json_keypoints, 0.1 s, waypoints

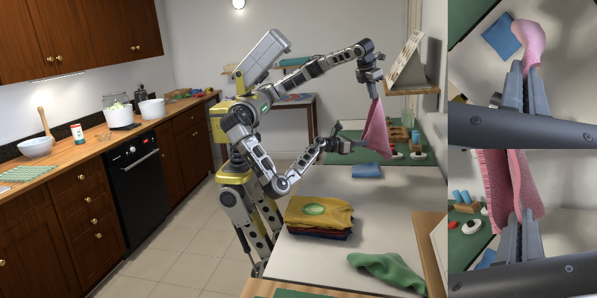R 522 60 995, 88 47 -12, 47 -88 1, 3. L 557 94 1191, 17 24 -96, 57 -81 -10, 3. Base. Camera 519 -1425 1501, -38 87 -31, 92 36 -14
{"right": {"points": [417.0, 3.5, 1009.2, 516.7, 69.7, 995.3, 527.5, 49.7, 995.4]}, "left": {"points": [536.4, 64.5, 1305.6, 563.4, 84.4, 1189.8, 550.3, 102.8, 1192.2]}, "base": [0.0, 0.0, 0.000]}

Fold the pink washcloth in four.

{"right": {"points": [416.0, 0.3, 1012.9, 515.2, 66.9, 998.2, 525.0, 49.4, 998.3]}, "left": {"points": [534.3, 67.1, 1305.5, 561.4, 87.3, 1189.9, 550.2, 103.9, 1192.0]}, "base": [0.2, 0.0, 0.000]}
